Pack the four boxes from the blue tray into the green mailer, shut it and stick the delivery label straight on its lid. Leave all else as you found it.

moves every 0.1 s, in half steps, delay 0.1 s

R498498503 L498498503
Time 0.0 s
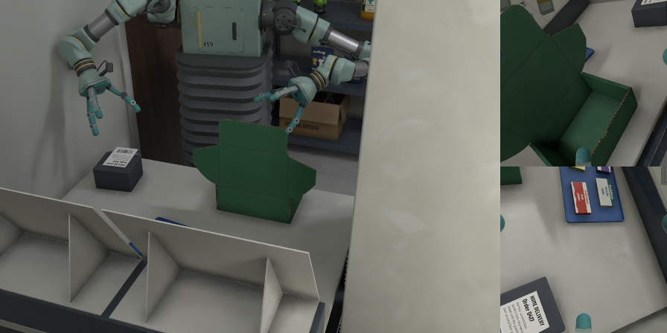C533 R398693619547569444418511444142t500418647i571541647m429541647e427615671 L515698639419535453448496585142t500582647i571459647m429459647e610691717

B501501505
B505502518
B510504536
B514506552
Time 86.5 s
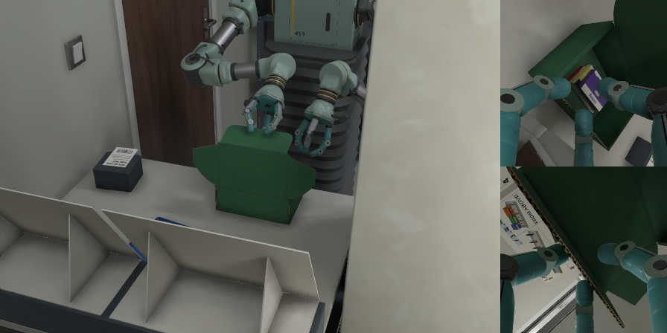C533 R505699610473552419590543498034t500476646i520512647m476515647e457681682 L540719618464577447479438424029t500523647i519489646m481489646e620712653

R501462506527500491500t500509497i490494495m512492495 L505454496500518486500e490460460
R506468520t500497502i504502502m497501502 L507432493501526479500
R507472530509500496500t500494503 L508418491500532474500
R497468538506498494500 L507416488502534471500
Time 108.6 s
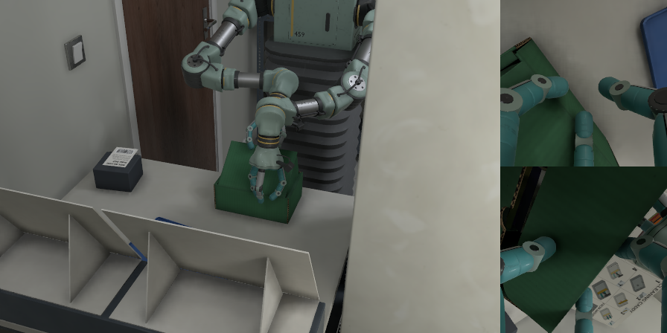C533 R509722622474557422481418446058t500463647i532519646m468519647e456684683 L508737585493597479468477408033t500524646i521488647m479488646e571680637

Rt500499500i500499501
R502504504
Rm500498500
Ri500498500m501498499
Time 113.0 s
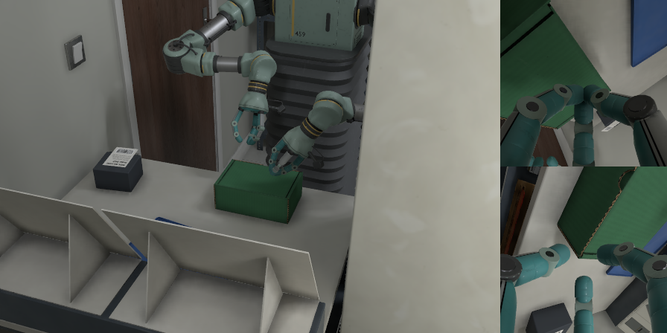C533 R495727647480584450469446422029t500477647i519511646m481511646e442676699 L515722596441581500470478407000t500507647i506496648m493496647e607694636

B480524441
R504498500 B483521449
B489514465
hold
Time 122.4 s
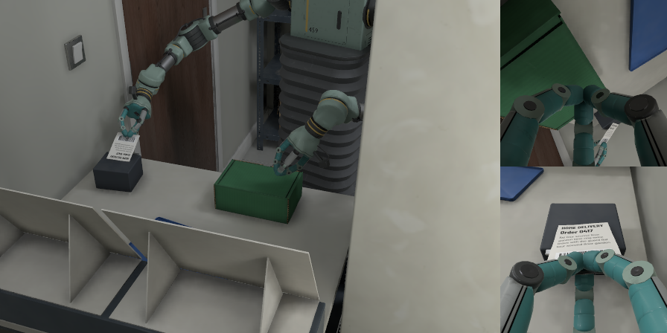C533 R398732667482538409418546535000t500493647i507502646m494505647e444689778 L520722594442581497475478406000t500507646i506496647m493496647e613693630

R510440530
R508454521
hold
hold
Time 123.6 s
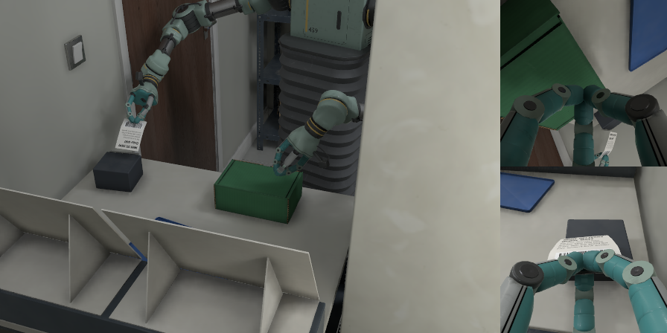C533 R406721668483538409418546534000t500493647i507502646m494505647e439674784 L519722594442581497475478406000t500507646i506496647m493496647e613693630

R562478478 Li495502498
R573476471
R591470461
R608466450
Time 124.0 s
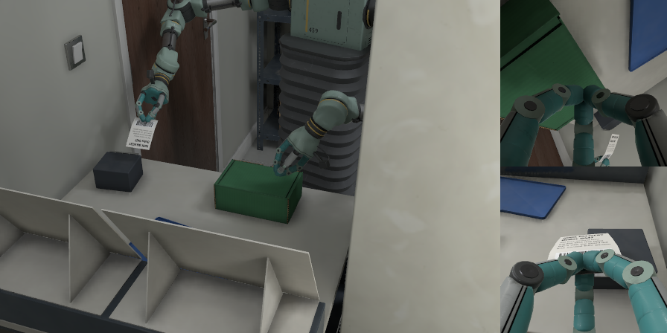C533 R416717663483537409418547534000t500493647i507502646m494505647e435662779 L519722594442581497475478406000t500507646i506496647m493496647e613693630

R617470446500502500500
R622478445 Li495502497
R625486444502504501500
R625490444502506501500
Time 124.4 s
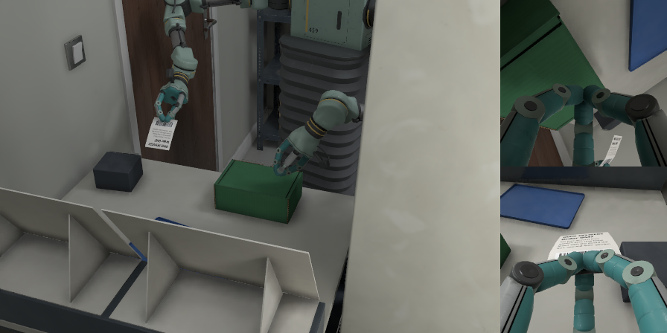C533 R434713654482537409419547535000t500493647i507502646m494505647e433654768 L520722594442581497475478406000t500507646i506496647m493496647e613693630

R626494443502506501500
R626498443500506500500e522520386
R627498441500506500500
R626500443500508500500
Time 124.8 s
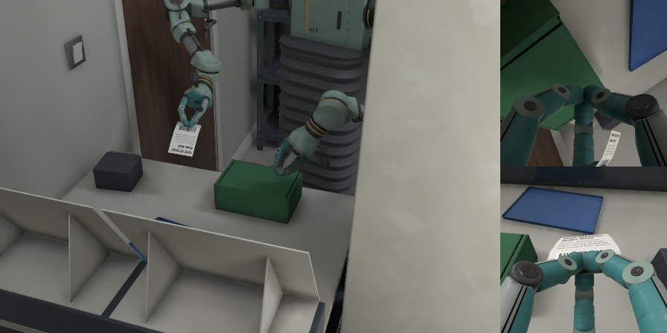C533 R454712644479537410420546538000t500493647i507502646m494505647e435653752 L520722594442581497475478406000t500507646i506496647m493496647e613693630

R628500444500508500500
R626498443e556516370
R626498443500506500500e566514369
R626498443500506500500e578514370
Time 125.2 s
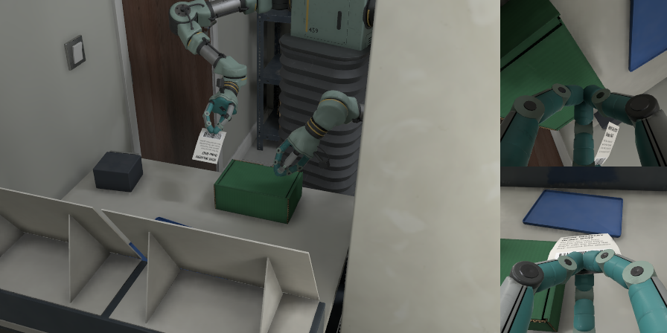C533 R474713635476538411421546541000t500493647i507502646m494505647e441657733 L520722594442581497475478406000t500507646i506496647m493496647e613693630

R626498443500508500500e586518375
R625500444500508500500e594518382
R622498445e600516391
R609498451500506500500e591510409
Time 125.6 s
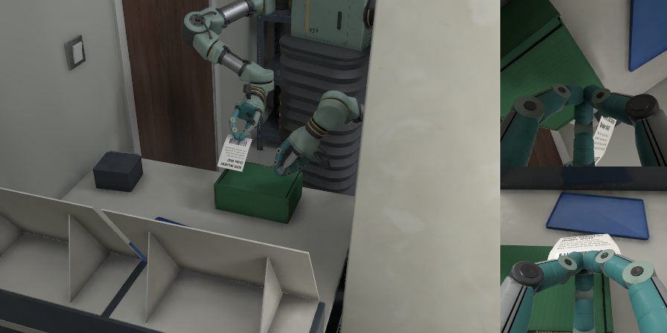C533 R493713625472538412423546544000t500493647i507502646m494505647e454659712 L520722593442581497475478406000t500507646i506496647m493496647e613693630

R588498461
R560498476
hold
hold
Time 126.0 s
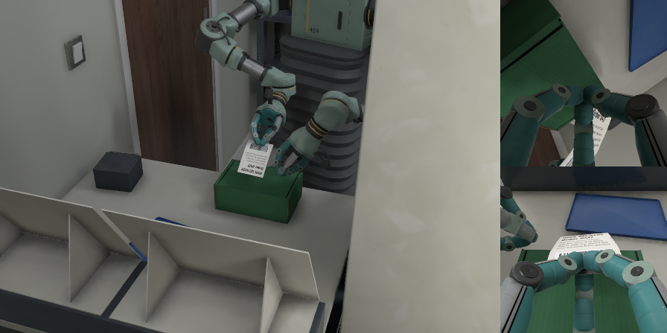C533 R507713618470538412424546546000t500493647i507502646m494505647e467661699 L520722593441581497475478406000t500507646i506496647m493496647e613693630

hold
hold
hold
hold
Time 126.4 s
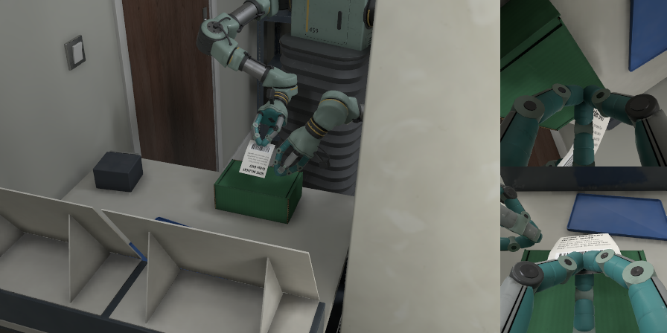C533 R508713618470538412424546546000t500493647i507502646m494505647e468661698 L520722594441581497475478406000t500507646i506496647m493496647e613693630

hold
hold
R497498505
hold
hold
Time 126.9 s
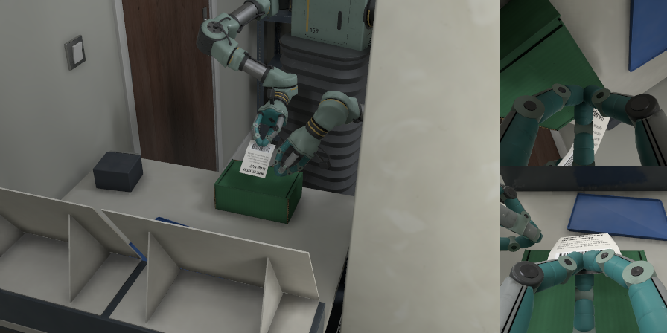C533 R508713618471538412424546545000t500493647i507502646m494505647e468661698 L520722593441581497475478406000t500507646i506496647m493496647e613693630

hold
R501500503498502499500
R500520500497504493500
R499544497495506490500
R498560499496506488500e509556508
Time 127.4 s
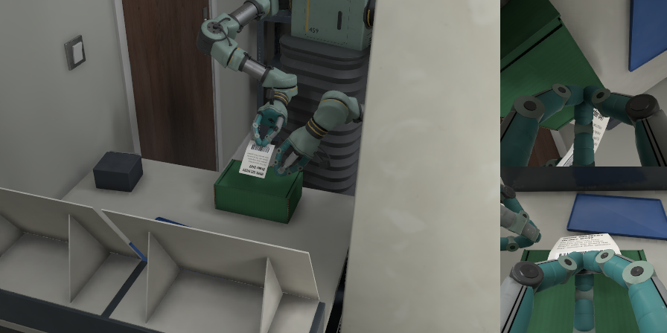C533 R507714618470538412424547546000t500493647i507502646m494505647e468662698 L520722593441581497475478406000t500507646i506496647m493496647e613693630

R500562504496506488500 L495498504
R502554511 L472504511
R505544515 L446512518
R504538517 L423522524
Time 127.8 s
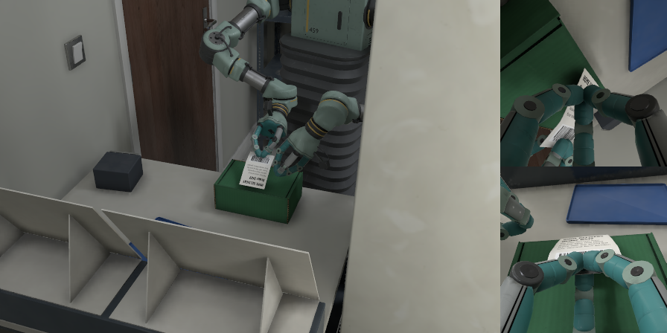C533 R507724618470538412429553547000t500493647i507502646m494505647e470671700 L519722594441581497475478406000t500507646i506496647m493496647e612693630

R504532517 L415530529
R501522513 L424538530
L441544529
L461548528
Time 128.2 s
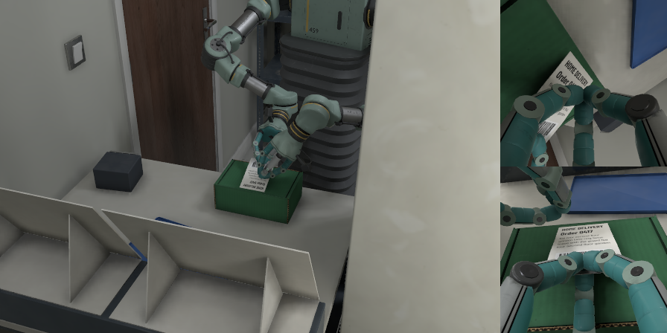C533 R508730620470538412430553547000t500493647i507502646m494505647e471676701 L507727597442581497475478406000t500507646i506496647m493496647e602695632

L475546520
L489542514
L495536508
L500524507
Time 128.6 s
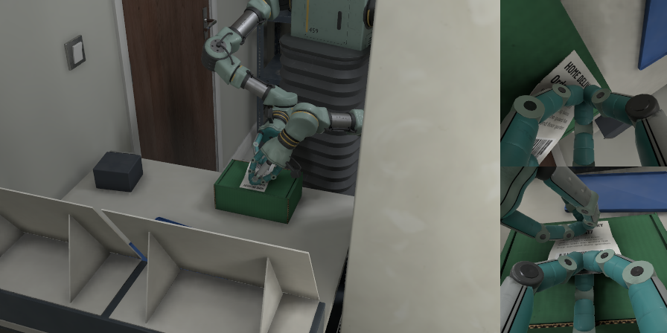C533 R508730620470538412430553547000t500493647i507502646m494505647e471676701 L501735600442581497475478406000t500507646i506496647m493496647e597698636

hold
Rt500510495i488495493m513491492
Rt500511493i487494491m514491490 Li498500500
Rt500512493i485493490m516490489 Lt500496498m506503497
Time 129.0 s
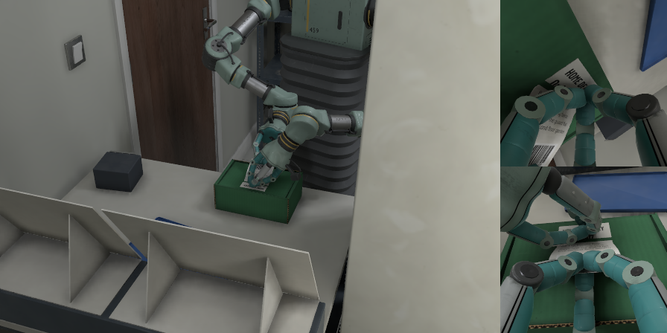C533 R508730620470538412430553547000t500493647i507503646m494505647e471676701 L501736601441581496475478406000t500508647i503497645m492497647e597699636

Rt500511493i487494491m514490490 Lm505503497
Rt500506497i493497496m507495495 Li499499500
Rt500500501i500500501m500500501 Lt500496498
Rt500498500i501501500m499501500
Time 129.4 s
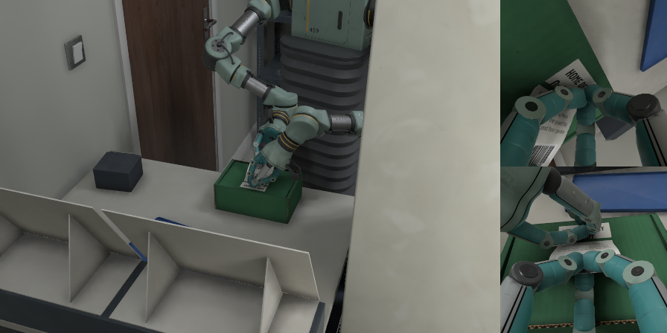C533 R508730620470538412430553547000t500493646i507503646m494505647e471676701 L501736601441581496475478406000t500509647i503497644m491498647e597699636

Rt500497500i502501500m498501500 Lt500494497i496501498m509504495
Rt500496499i503502499m497501499 Lt500493497i496502498
Rt500494500i505503500m494503499 Li495502498
Ri504503500m494502499 Li495503498m510503496
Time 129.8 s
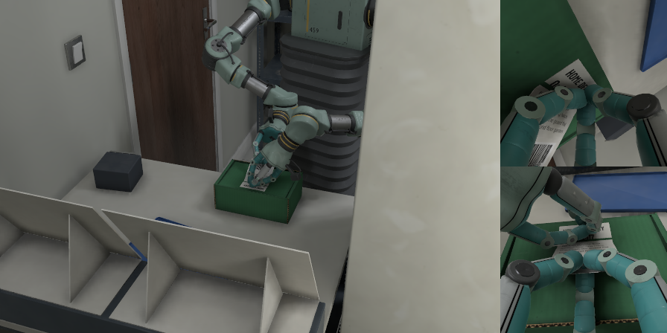C533 R508730620470538412430553547004t500490647i509504646m491506647e471676701 L501737601441581496475478406000t500508646i503497644m491498647e597699636

Rm494501499 Lt500492497
Ri501502501
R501498503t500499500 Li494504498
R501498503505500496500m499498500 Lm510504495
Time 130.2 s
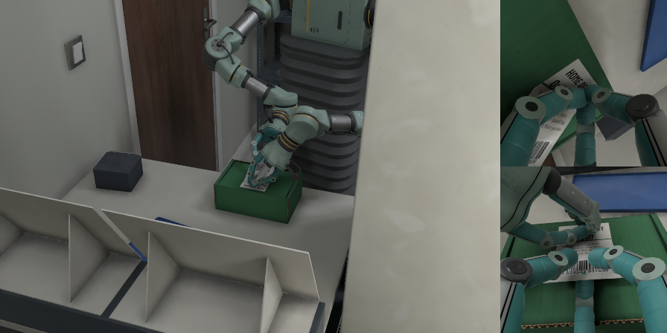C533 R508730620470538412430553547015t500485647i513507646m485510646e471676701 L501736601441581496475478406000t500508647i503497645m492498647e597699636

R501500506516500494500
R502498508525498490500m500497501e488470497 Lm511504495
R503498514534496488500m501497500e483476504
R507496523532496487500e477498518
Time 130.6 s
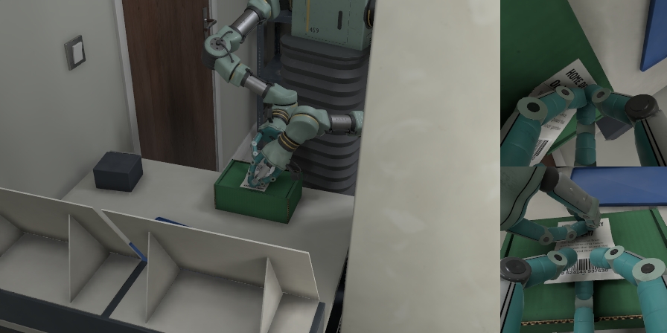C533 R508731620471544415431552550017t500485647i513508647m484510647e470675701 L502736601441581496475478406000t500508647i503498645m491498647e597699636

R511496535526496488500m503496499e478526531
R515494547519498493500m504496498e481532530 Li494505497
R517494558 L501510503
R520490565507500497500m504497497 Lt500492497
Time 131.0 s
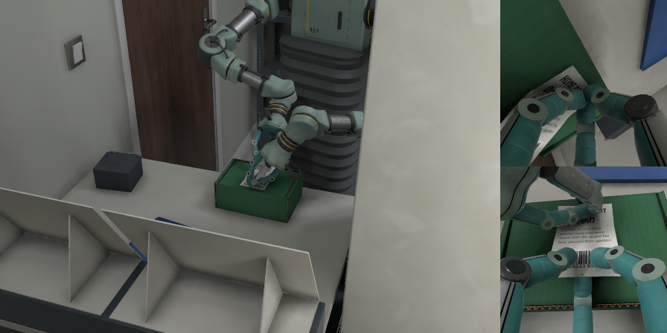C533 R509731624475558422433548557016t500485647i513508647m484508648e467676704 L501736601441581497475478406000t500508647i501496645m491498648e597699636

R522490566
R516490553
R510494533m501500499
Rm500501500
